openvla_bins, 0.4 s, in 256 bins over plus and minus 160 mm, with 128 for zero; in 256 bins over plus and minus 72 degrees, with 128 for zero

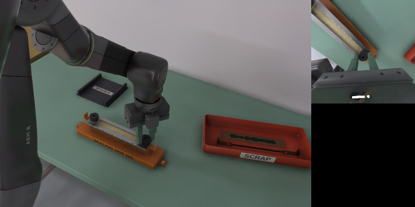R -29 95 798, -6 76 64, 92 -21 34, 27. Camera 666, 6 -77 -64

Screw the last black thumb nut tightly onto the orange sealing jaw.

128 128 128 124 175 168 37
